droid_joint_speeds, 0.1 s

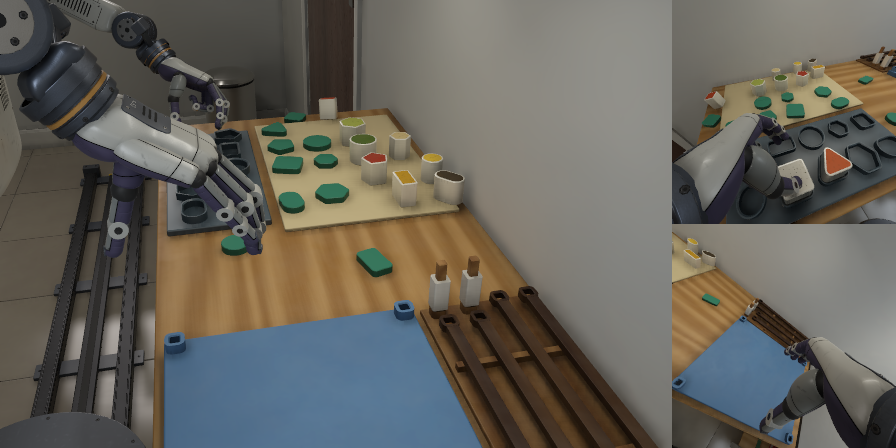R joints 54 116 -37 131 -81 61 -154, 370 -414 273, 0 0 -100, 100 0 0, 96, tips 15 -12 123, 21 106 124, 4 106 125, -13 107 122, -28 104 102. L joints 61 103 -85 127 99 -21 23, 395 327 84, -1 -54 -84, -100 1 0, 59, tips 15 -10 124, 24 -84 125, 7 -84 125, -10 -41 64, -22 -39 59. Torso joints 617. Base. Camera 397 -931 582, 18 84 -51, 98 -21 -1

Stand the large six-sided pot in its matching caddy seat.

[0.03, 0.03, -0.03, 0.01, 0.02, -0.02, -0.02, 0.00, 0.000, 0.000, 0.000, 0.000, 0.000, 0.000, 0.000, 0.000, 0.000, 0.000, 0.000, 0.000, 0.000, 0.000, 0.000, 0.06, -0.67, 0.40, -0.44, -0.80, -0.57, 0.80, 0.33, 0.000, 0.000, 0.000, 0.000, 0.000, 0.000, 0.000, 0.000, 0.000, 0.000, 0.009, 0.001, 0.000, 0.000, 0.000, 0.000, 0.000, 0.000, 0.00]
